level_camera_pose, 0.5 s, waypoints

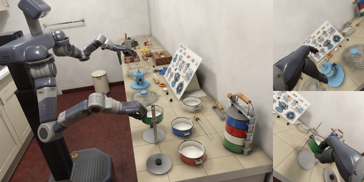R -46 544 775, 38 92 14, 89 -40 22, 0, tips 17 43 123, 21 58 125, 4 57 123, -10 40 66, -21 39 59. L -118 440 1368, 34 94 -3, -94 34 8, 96, tips 15 12 123, 23 -106 124, 6 -106 125, -10 -40 66, -21 -39 60. Base. Camera 1471, -5 46 89, 99 12 0
R488636444538592514589460522000t500500500i500500500m500500500r500500500l500500500 L471610592534594497406534508096t500500500i500500500m500500500r500500500l500500500 B500500500

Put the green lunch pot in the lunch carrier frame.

R488659444538592514589460522000t501517492i499490496m500492496r500500499 Li499500500l500500501
